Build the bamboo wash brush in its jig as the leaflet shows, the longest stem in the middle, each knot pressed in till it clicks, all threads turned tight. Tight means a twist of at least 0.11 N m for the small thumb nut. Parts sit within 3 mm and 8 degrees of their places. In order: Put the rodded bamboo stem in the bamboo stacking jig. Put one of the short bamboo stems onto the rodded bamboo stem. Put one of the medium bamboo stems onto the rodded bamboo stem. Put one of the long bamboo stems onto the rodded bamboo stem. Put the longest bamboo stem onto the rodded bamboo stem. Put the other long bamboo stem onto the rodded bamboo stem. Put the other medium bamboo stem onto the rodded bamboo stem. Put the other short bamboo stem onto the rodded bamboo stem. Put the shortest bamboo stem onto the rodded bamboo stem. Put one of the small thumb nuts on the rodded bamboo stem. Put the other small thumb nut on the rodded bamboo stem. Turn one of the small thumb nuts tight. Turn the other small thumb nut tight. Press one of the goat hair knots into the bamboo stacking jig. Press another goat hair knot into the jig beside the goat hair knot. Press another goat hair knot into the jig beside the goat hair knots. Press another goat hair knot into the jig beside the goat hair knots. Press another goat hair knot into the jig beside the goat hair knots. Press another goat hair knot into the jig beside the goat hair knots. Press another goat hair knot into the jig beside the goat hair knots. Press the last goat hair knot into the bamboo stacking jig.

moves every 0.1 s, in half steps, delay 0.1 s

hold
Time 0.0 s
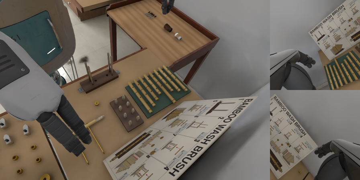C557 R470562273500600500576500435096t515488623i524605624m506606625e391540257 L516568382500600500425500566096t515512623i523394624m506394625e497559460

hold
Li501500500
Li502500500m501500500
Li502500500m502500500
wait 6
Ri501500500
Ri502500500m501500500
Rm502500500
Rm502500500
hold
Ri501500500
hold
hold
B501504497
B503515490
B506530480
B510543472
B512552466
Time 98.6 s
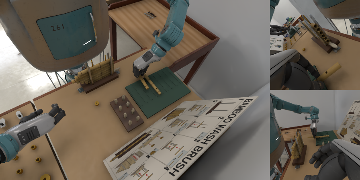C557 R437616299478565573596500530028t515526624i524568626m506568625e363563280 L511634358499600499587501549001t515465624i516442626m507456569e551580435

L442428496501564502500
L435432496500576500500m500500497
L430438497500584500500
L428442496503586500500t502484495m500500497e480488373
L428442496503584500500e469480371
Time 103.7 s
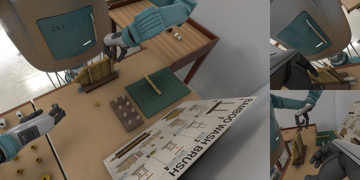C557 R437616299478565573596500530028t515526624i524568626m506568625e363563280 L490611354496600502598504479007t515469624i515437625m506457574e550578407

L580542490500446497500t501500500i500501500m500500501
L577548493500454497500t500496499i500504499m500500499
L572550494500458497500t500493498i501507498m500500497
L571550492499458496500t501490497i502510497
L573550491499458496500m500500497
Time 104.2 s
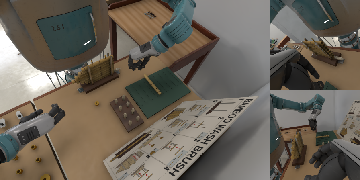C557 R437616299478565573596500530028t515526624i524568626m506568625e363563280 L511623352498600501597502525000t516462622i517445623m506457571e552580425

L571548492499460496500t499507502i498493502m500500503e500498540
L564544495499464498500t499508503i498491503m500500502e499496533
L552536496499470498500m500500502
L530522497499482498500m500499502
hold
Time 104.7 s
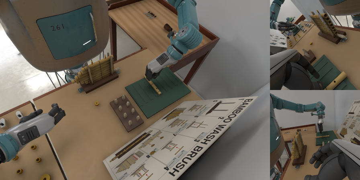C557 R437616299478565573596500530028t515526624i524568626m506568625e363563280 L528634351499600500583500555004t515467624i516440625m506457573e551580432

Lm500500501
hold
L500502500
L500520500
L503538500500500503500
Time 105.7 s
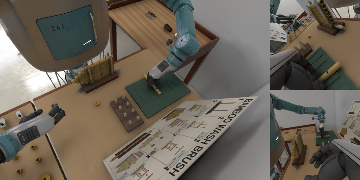C557 R437616299478565573596500530028t515526624i524568626m506568625e363563280 L529642351499600499583501556005t515468624i515439625m506457574e550584432

Lt500497500i500503500
Lt500495500i501505500
Lt500495500i501505500
Lt500498499i500503499
L502500496t500497498i500503498m500500498
L513500480m500500497
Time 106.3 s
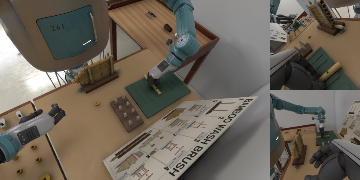C557 R437616299478565573596500530028t515526624i524568626m506568625e363563280 L529642351499600499583501556002t515466624i516442625m506457574e550584432

L523500463t500497499m500500497
L530502453m500500497
L535502449
L531500452
L525500459i500501500
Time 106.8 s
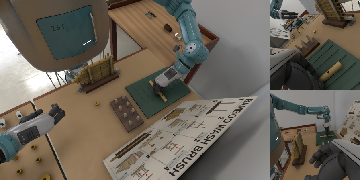C557 R437616299478565573596500530028t515526624i524568626m506568625e363563280 L537642339498600500583502556000t515465624i516443625m506456570e550586419

L515502476t500499500
Lt500501500i500499500m500500501
L502506499t500502500
L500512500i500499500
hold
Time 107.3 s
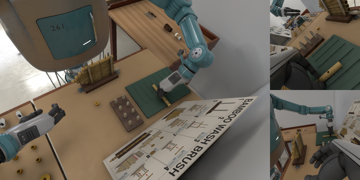C557 R437616299478565573596500530028t515526624i524568626m506568625e363563280 L538643336499600499583502556003t515467624i516441625m506456571e549587416

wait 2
L500502500t500495499i500504499m500500503
Lt501490497i501509497m500501500
Lt501485495i502514495m500500497
L500502500m500500497
L497486502500502500500m500500497
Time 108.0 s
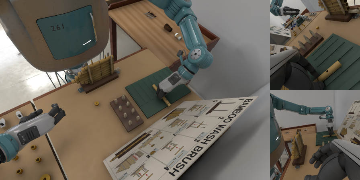C557 R437616299478565573596500530028t515526624i524568626m506568625e363563280 L538644336499600499583501556001t515466623i516442625m506456570e549587416

L490460503500506500500m500500497
L476434505500516500500m500500497e511470502
L460424513500526500500m500500497e512466499
L440426520500540500500
L419436525500554500500t502487496m500500497
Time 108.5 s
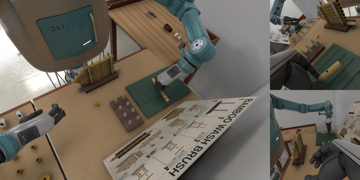C557 R437616299478565573596500530028t515526624i524568626m506568625e363563280 L532630338499600499590501543001t515466623i516442625m507456566e551580416

L404444529500564500500
L397448529501568502500
L395452530503570500500m500499499
L394452531503570500500e483486433
L395452533501570502500e478482427
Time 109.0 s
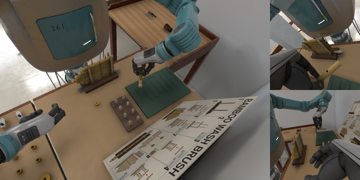C557 R437616299478565573596500530028t515526624i524568626m506568625e363563280 L506615346500600500599500485002t515466624i516442625m507456563e549577403

L395452533500570500500
L400458529500566500500
L410468527503558500500
L425482523503546500500
L440496520501532502500
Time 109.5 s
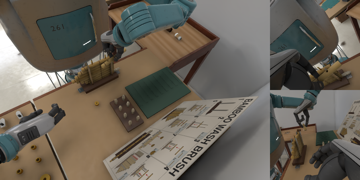C557 R436616299478565573596500530028t515526624i524568626m506568625e363563280 L480604353500600500573500432002t515466624i516442625m507455563e539575382

L452506516500522500500
L457512512500516500500
L469510508501512502500
L485506504
L497502502
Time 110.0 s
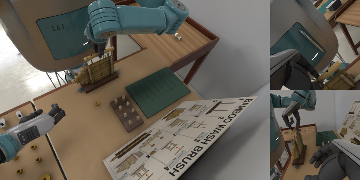C557 R436616299478565573596500530028t515526624i524568626m506568625e363563280 L468606356500600501560501420002t515466624i516442625m507455563e533576376

hold
hold
L502504496506496505500
L502510493512494509500
L501512494510496507500e501508504
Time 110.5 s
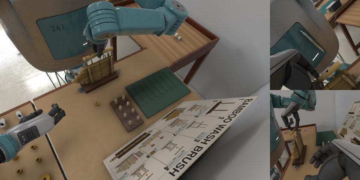C557 R436616299478565573596500530028t515526624i524568626m506568625e363563280 L468607356497600504562505421002t515466624i516442625m507455563e533578376

L499512498504498502500
L500512500
L500516500
L502522499
L500526500
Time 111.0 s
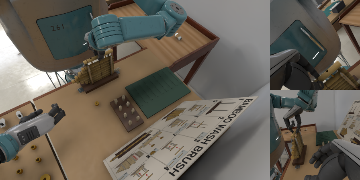C557 R437616299478565573596500530028t515526624i524568626m506568625e363563280 L468610356495600507563508423002t515466624i516442625m507455563e533580377

L500518500
hold
hold
hold
Lt501493498i501507498
Lt500499500i500501500
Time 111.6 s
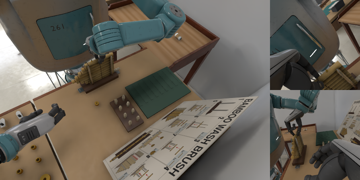C557 R437616299478565573596500530028t515526624i524568626m506568625e363563280 L468614356495600507563508423002t515466624i516442625m507455563e533581378

Lt500501500i500499500
Lt500502500i500499500
Lt500502500i500498500
Lt500502500i500497500
Lt500503500
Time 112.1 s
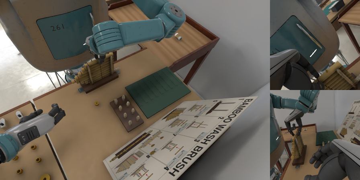C557 R437616299478565573596500530028t515526624i524568626m506568625e363563280 L468613356495600507563508423007t515469624i516439625m507455563e533581378

Li499497500m500500502
Lt500503500i499497500m500501507
Lm500501505
L500492500t500502500i500497500m500502505
L500476500m500502504
